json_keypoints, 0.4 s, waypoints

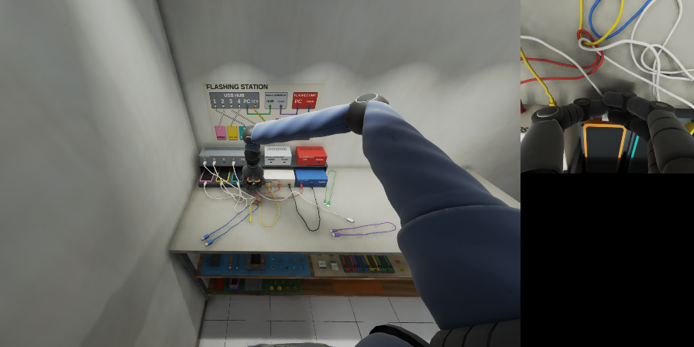R 870 -85 37, 14 0 -99, 16 99 2, 0, tips 0 -11 159, 15 3 160, -15 12 161. Base. Camera 141 -18 755, 75 -11 -65, -15 -99 0
{"arm": {"points": [852.4, -84.9, 155.9, 867.9, -94.6, 36.9, 871.1, -74.8, 37.4], "thumb": [0.0, -11.5, 159.1], "index": [15.2, 2.7, 159.8], "middle": [-15.2, 12.0, 160.6]}, "base": [0.0, 0.0, 0.000]}

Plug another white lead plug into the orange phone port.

{"arm": {"points": [862.0, -85.9, 155.8, 877.7, -95.5, 36.8, 880.9, -75.7, 37.3], "thumb": [0.0, -1.6, 153.0], "index": [15.2, -3.9, 155.7], "middle": [-15.2, 3.1, 156.3]}, "base": [0.2, 0.0, 0.000]}
